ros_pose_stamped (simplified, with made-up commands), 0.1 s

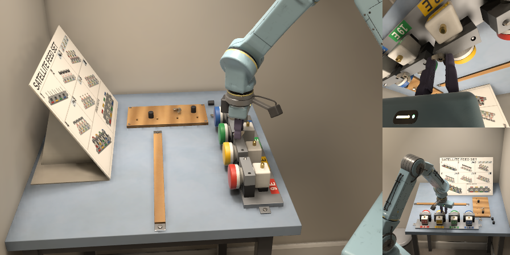R 527 44 92, 0 0 -100, -36 93 0, 19. Base. Camera -3 929 692, 53 -69 -49, -80 -61 -1
pose: {position: {x: 0.5275, y: 0.0440, z: 0.0924}, orientation: {x: -0.182, y: 0.983, z: 0.000, w: 0.001}}
gripper: {position: 0.0192}
base: {forward: 0.0000, left: 0.0000, turn_left: 0.000}

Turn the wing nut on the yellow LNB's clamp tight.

pose: {position: {x: 0.5276, y: 0.0438, z: 0.0924}, orientation: {x: -0.164, y: 0.986, z: 0.000, w: 0.001}}
gripper: {position: 0.0187}
base: {forward: 0.0000, left: 0.0001, turn_left: 0.000}
